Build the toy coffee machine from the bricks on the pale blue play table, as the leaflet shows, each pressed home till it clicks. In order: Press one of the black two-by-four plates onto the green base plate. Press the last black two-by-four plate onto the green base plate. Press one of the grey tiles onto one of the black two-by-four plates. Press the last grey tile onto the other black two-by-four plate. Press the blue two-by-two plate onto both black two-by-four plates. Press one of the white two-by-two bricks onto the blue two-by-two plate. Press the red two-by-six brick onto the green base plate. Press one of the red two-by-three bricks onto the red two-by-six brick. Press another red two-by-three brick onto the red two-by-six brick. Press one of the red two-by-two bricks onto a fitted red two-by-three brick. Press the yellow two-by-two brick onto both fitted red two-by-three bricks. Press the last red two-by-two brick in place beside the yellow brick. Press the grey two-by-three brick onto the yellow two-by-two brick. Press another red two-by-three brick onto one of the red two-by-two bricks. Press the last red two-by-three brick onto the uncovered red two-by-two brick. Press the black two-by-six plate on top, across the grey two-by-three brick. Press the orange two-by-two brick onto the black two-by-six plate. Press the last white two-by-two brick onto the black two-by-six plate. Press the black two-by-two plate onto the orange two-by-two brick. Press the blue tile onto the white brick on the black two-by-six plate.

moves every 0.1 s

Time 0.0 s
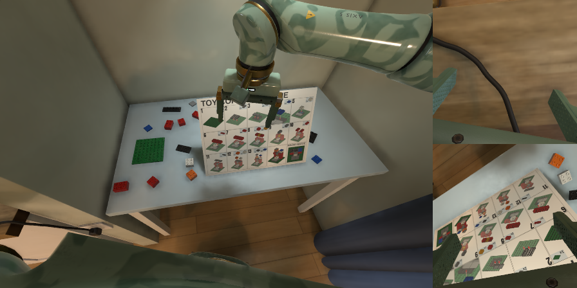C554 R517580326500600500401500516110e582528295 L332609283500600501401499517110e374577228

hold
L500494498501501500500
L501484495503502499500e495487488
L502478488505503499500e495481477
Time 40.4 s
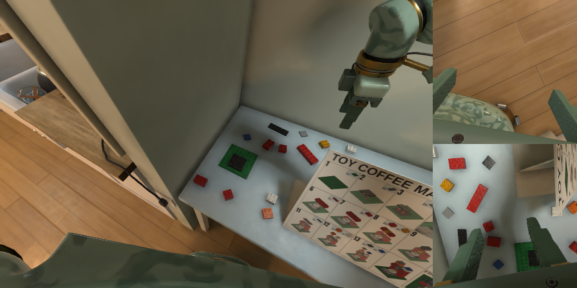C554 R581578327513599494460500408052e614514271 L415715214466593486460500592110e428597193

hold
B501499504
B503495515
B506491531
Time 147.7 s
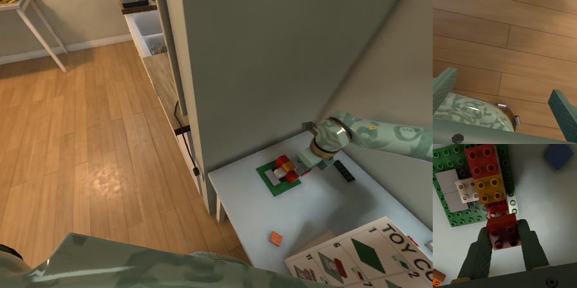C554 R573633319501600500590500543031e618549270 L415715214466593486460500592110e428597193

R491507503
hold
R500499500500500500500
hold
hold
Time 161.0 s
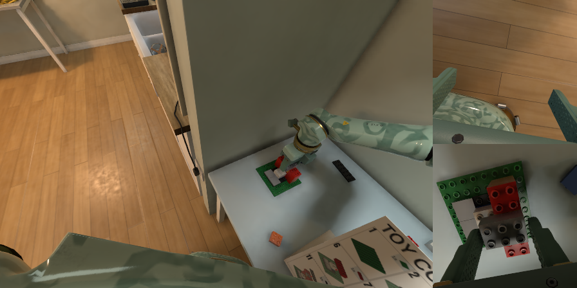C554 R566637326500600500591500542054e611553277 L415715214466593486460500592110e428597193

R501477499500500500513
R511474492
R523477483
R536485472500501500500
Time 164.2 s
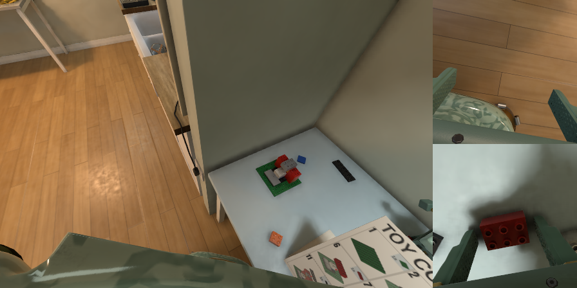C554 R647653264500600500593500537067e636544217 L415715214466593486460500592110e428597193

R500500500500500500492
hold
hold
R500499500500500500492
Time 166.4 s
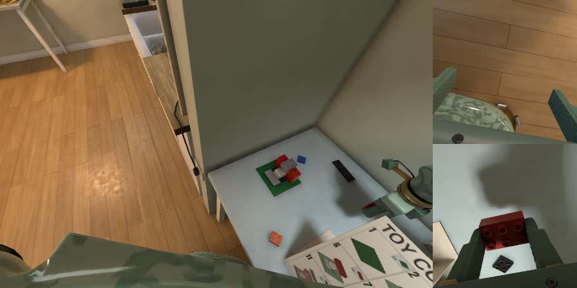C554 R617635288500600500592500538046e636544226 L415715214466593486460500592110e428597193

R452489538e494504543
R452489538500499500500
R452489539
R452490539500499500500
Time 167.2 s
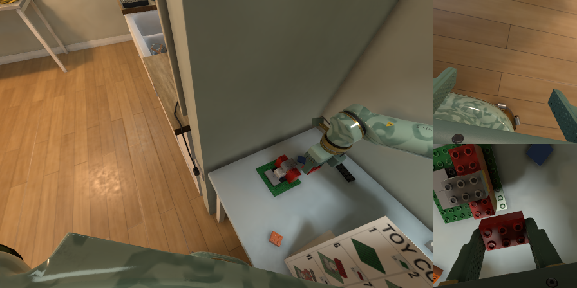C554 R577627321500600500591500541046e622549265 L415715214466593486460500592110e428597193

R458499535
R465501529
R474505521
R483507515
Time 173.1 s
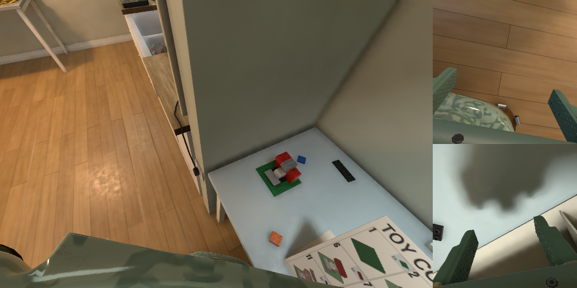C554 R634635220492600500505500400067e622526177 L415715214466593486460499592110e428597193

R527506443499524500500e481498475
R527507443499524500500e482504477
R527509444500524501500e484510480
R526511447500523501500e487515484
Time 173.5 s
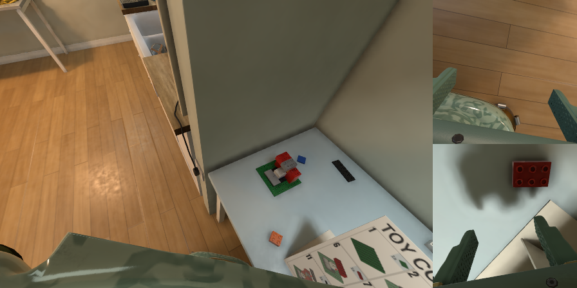C554 R645639197491600503471500404067e615527167 L415715215466593486460499592110e428597193

R522513455500519500500
R516515465500515500500
R509517480
R503517493499503499500
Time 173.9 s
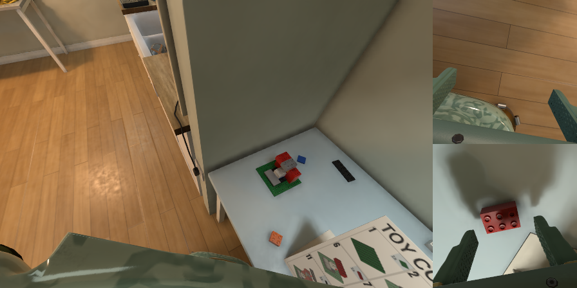C554 R651646184491599505454500411067e612535164 L415715215466593486460499592110e428597193

R501511500
R500503501
R500499501500499500500
hold
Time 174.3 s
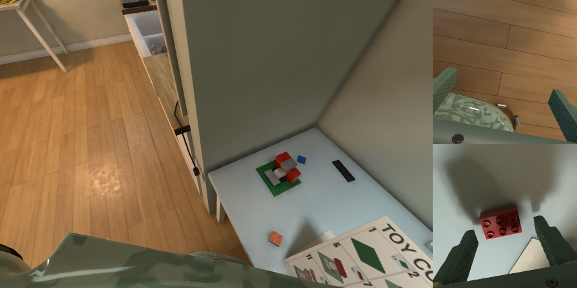C554 R651648184491600505454500411067e613537165 L415715215466593486460500592110e428597193

hold
R500507503
R500513504
R500513504
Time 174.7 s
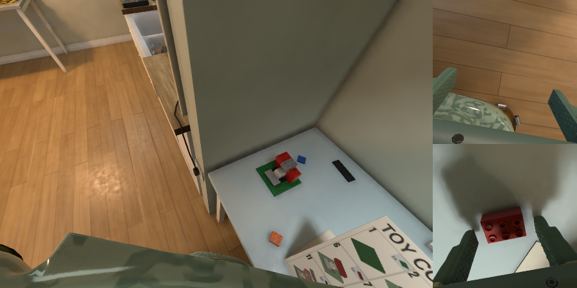C554 R651651185491600505454500411067e614539166 L415715214466593486460500592110e428597193

R500509501
R500506500
hold
R500501500
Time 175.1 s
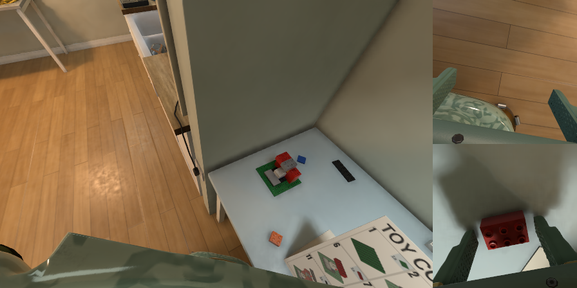C554 R651653186491600505454500411067e615541167 L414715214466593486460500592110e428597193

hold
R499500500500499500492
hold
hold
R500499500500500500492
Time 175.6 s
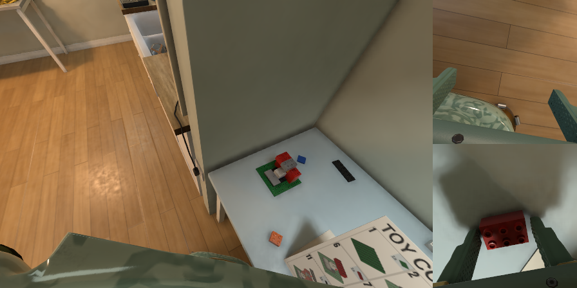C554 R651654186491600505455500411059e615541167 L415715214466593486460500592110e428597193

hold
R500500500500500500492
R500500500
R500500500500500500492
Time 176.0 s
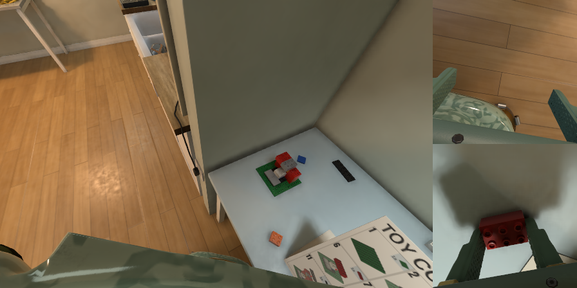C554 R651653186491600505455500411047e615541167 L415715214466593486460500592110e428597193

hold
hold
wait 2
R500494500
R499487502
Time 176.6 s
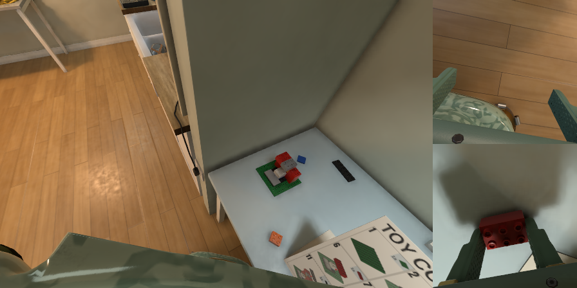C554 R651652186491600505455500411046e614540167 L414715215466593486460499592110e428597193

R493480512500495500500e499483498
R487477525500489500500e501478501
R480478538500482500500e506478507
R476482548500478501500e511480514
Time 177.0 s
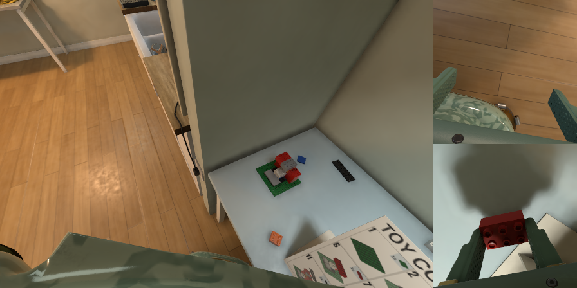C554 R645643198491600502473500404046e615532167 L415715215466593486460499592110e428597193

R474486552500476501500e514486518
R474489554500475501500e516492521
R474491554500474501500
R475492555501474501500
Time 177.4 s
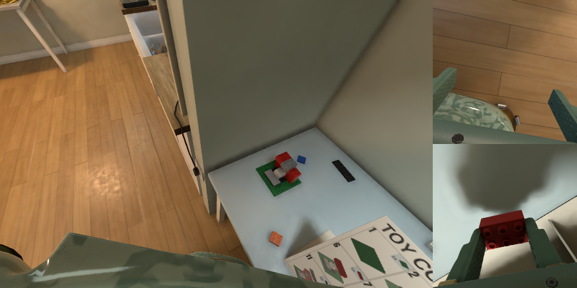C554 R634638220490600498509499400046e622527176 L415715215466593486460500592110e428597193

R475492555501474501500
R475493555500474500500
R474493554500474500500
R474493555500473500500
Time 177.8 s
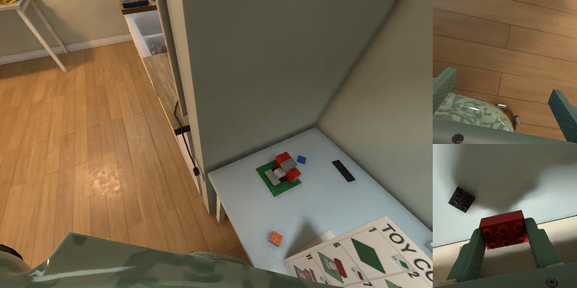C554 R624635243492600495546500411046e630530190 L415715214466593486460500592110e428597193

R474494554500474501500
R474494554500474501500
R473493554501473500500
R472493552501473500500
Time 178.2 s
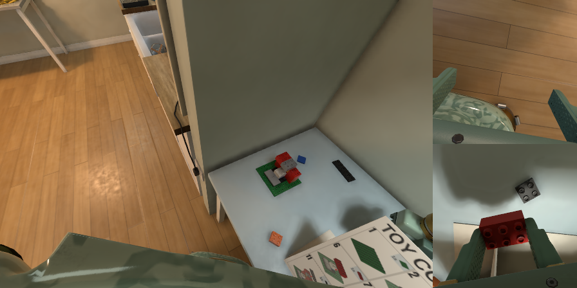C554 R612632265494600492577500436046e636538208 L414715214466593486460500592110e428597193

R469494552501473500500
R467494551500473500500e499517556
R465493549500472500500
R464493547500472500500
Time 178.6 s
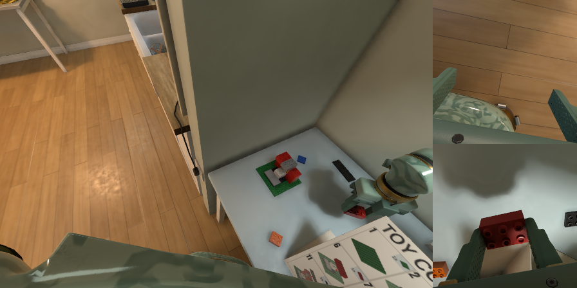C554 R599629286498600490596499471046e635546232 L414714214466593486460500592110e428597193

R462494545500472501500
R460494545500472501500
R460495544501472500500
R460496544501472500500
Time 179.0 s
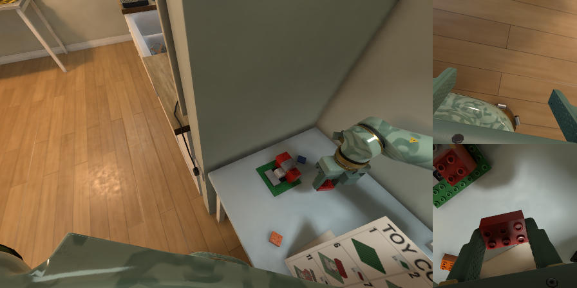C554 R582627305502599490599500512046e627549256 L414715214466593486460500592110e428597193

R464499539501475500500
R469502532500479501500
R477505523500484501500
R484505516501489500500
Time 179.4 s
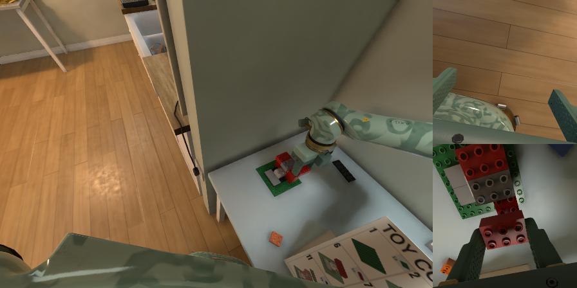C554 R570628317504599490592500540046e616550272 L415715214466593486460500592110e428597193

R492504508
hold
R500500500
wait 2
R502502499500499500500
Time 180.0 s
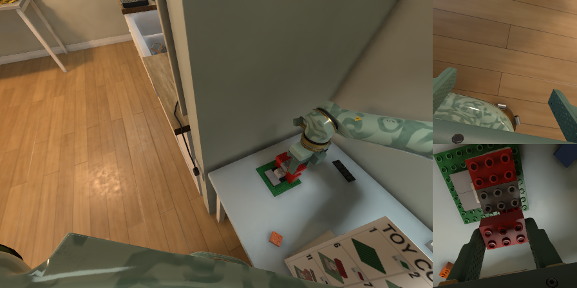C554 R569629319504600491591500542046e614551274 L415715214466593486460500592110e428597193

R503504499
R502507499
R500509500
R499510501
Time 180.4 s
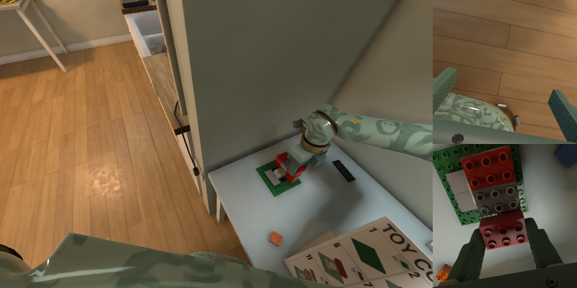C554 R569632319504600491590500543046e614552274 L415715214466593486460500592110e428597193

R500509501
R500507500
R500505500
R500503500
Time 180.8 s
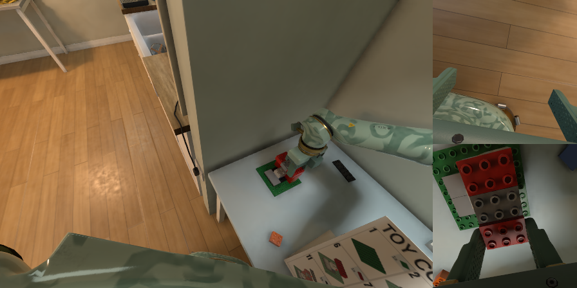C554 R569635319504600491590500543046e613554274 L415715214466593486460500592110e428597193

R500503499
R500504499
R500505499
R500506499
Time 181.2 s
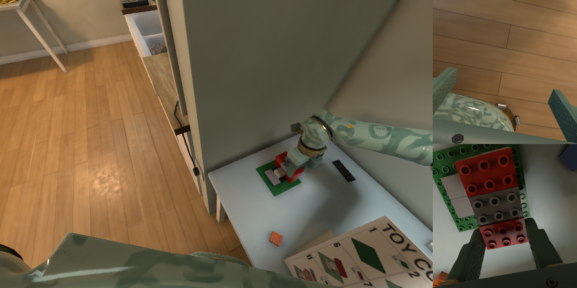C554 R570636319505600492590499543046e613554275 L415715214466593486460499592110e428597193

R500508499
R500508499
R500508499
R500509499
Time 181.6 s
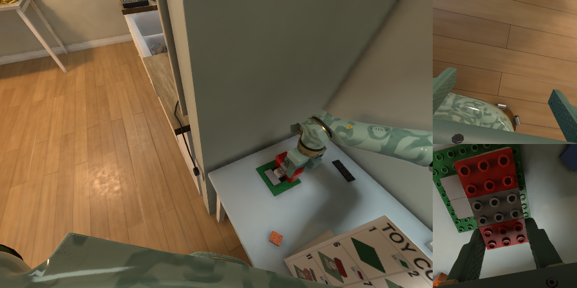C554 R570636320504600492590499543046e613555275 L415715215467593486460499592110e428597194

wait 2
R500504499
R500500499
R500499499
R500499499499500500510
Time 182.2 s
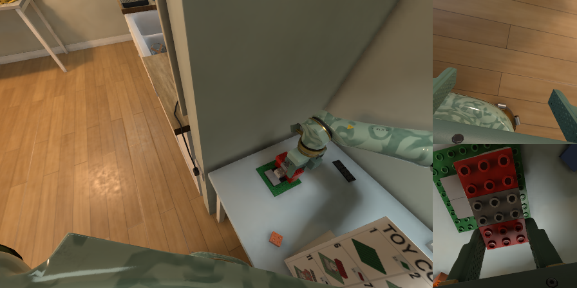C554 R569636319504600492590500543046e613555274 L414714214466593486460500592110e428597193

R500499499499500500508
hold
hold
R500498500
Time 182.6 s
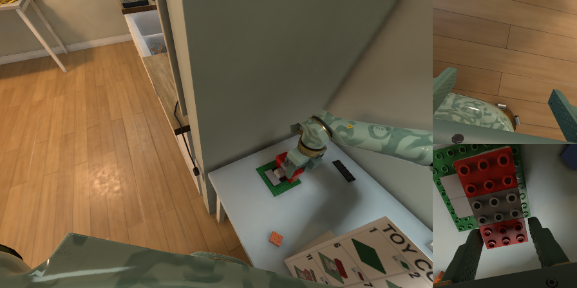C554 R569636319504599491590500543054e613555274 L415714214466593486460500592110e428597193

R500488500
R502478501500500500497
R512474503501501500500
R526478505501502501500
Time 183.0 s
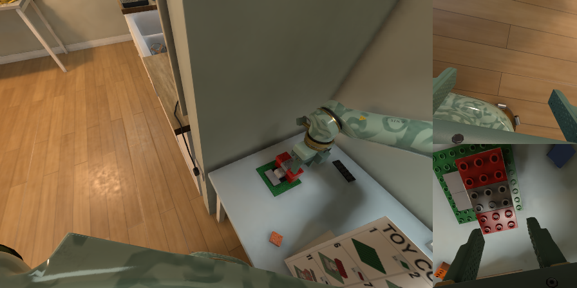C554 R573628320504600492591500542051e615550273 L415715214466593486460500592110e428597193

R542491507501503501500
R553504509502504501500
R558512510503504501500
R558515510503504501500
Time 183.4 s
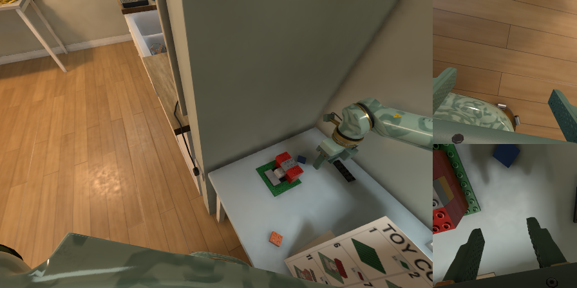C554 R595629324502600495593500537051e621549266 L415715214466593486460500592110e428597193

R558516510503504501500
R557517510503504500500
R558520511503504500500
R553523510502504500500
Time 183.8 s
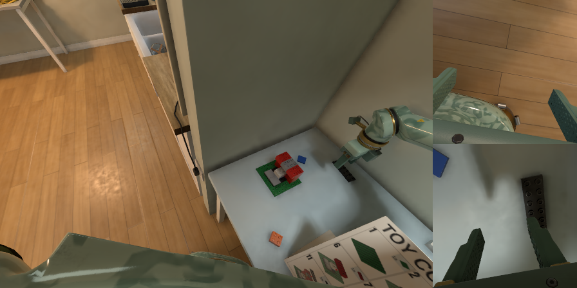C554 R619637328500600498595501531051e623553263 L414715214466593486460500592110e428597193

R540526507502503500500
R525528505
R512527502
R503522501
